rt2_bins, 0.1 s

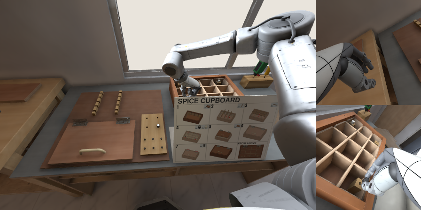R 594 -297 119, 0 0 -100, -13 -99 0, 3, tips 16 35 134, 17 62 135, 7 48 68, -11 46 61. L 566 531 222, 0 0 -100, -100 -8 0, 24, tips 15 -30 134, 26 -70 135, 6 -70 136, -11 -44 71. Base. Head -13 46. Camera 133 -17 584, 67 -16 -72, -23 -97 0

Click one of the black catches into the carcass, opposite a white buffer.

0 128 128 125 128 128 128 255 128 128 128 128 128 128 128 128 128 128 128 128 128 128 128 128 128 128 196 128 128 128 128 128 128 128 128 128 128 128 128 128 128 128 128 128
